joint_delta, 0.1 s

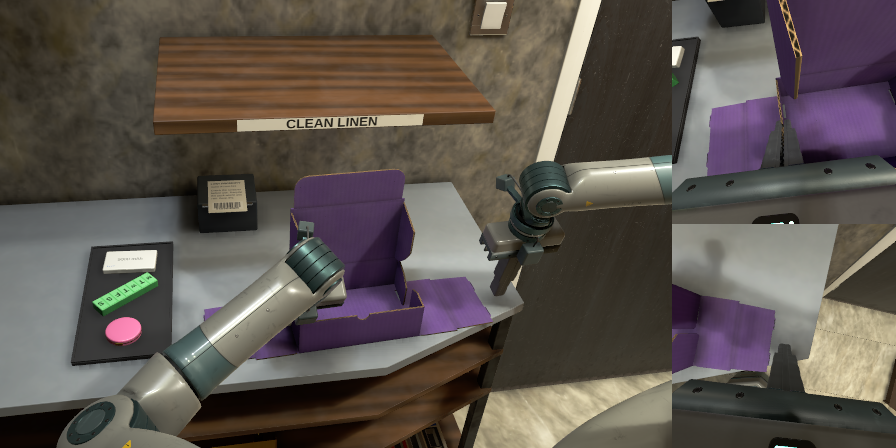R joints 95 51 -105 113 -103 76 -105, 605 -292 37, 20 -5 -98, -18 -98 1, 0. L joints 62 28 -67 107 42 -88 57, 689 88 19, 51 -10 -86, -18 -98 0, 2. Torso joints 664. Base. Camera -70 409 827, 72 -37 -59, -42 -90 6

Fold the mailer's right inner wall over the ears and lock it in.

R501498501496502501497500 L488501493493492513499498 T499 B500500500
